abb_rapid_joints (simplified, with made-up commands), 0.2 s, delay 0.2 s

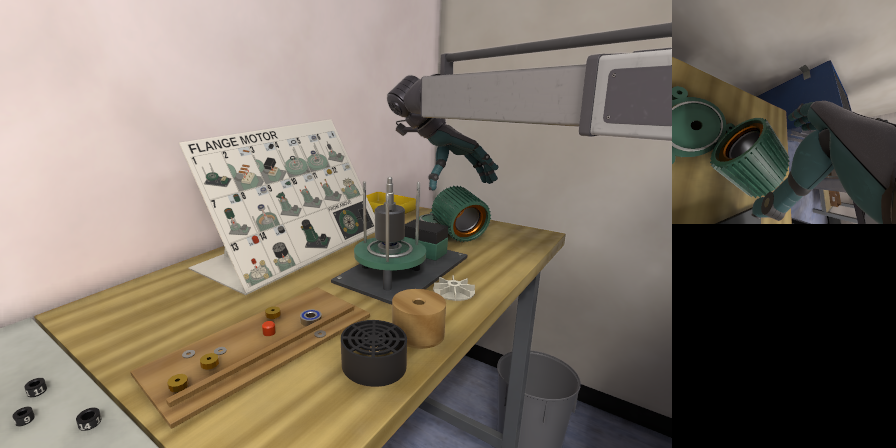R joints 27 88 326 -35 -110 88, 655 -425 946, -26 21 -94, -61 -79 0, 93, tips 15 -21 117, 21 114 113, 4 115 117, -13 116 113, -28 111 91. Torso joints 667. Base. Camera 296 501 1194, 58 -74 -33, -80 -60 -4
MoveAbsJ [27.3,88.1,325.6,-35.3,-110.2,87.9], v10, fine, tool0;
g_MoveTo 93.1;
Set_thumb [15.3,-20.6,116.6];
Set_index [21.5,113.9,112.8];
Set_middle [3.8,115.1,116.8];
Set_ring [-12.6,116.1,113.3];
Set_little [-28.2,111.5,91.0];
Set_torso [667.2];
Set_base [0.0,0.0,0.0];

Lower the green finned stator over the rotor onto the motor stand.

MoveAbsJ [27.3,87.2,325.4,-35.1,-109.5,88.4], v40, fine, tool0;
Set_thumb [15.4,-20.8,116.5];
Set_index [21.5,114.4,113.1];
Set_ring [-12.9,116.8,112.8];
Set_little [-28.9,110.9,91.5];
Set_base [-0.1,0.2,0.0];
